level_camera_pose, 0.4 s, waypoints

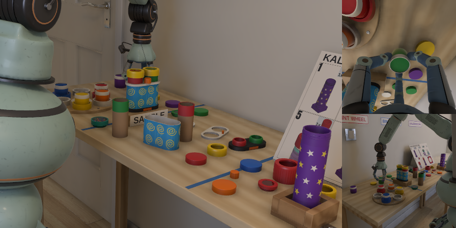R -80 395 1524, 0 100 1, 93 -1 36, 38, tips 0 -25 146, 24 15 146, -24 14 146. Base. Camera 451, 2 30 95, 100 -6 0
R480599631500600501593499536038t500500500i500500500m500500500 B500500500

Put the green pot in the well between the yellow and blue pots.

R470585627500600500595500533023t500521491i474484486m524486487
